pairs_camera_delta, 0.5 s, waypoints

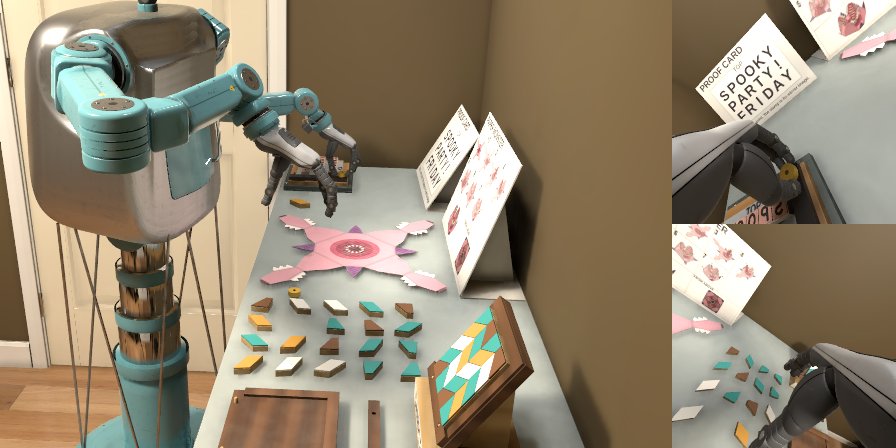R -66 -36 1336, -3 92 38, 96 13 -25, 96, tips 15 -12 123, 21 106 124, 4 106 125. L 15 -147 2149, -3 93 38, -99 1 -12, 23, tips 13 -28 124, 24 -65 126, 6 -67 126. Base. Camera 733, 3 -92 -38

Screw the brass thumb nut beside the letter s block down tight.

R: position x=+0 y=+0 z=+0 thumb thumb_x=+0 thumb_y=+0 thumb_z=+0 index index_x=+0 index_y=+0 index_z=+0 | L: position x=+1 y=-1 z=+2 rotation rx=+1.7 ry=-59.7 rz=-25.0 grip=-5 thumb thumb_x=+2 thumb_y=-4 thumb_z=+0 index index_x=+0 index_y=+4 index_z=+0 middle middle_x=+0 middle_y=-2 middle_z=-1 | base forward=+0 left=+0 turn_left=+0.0
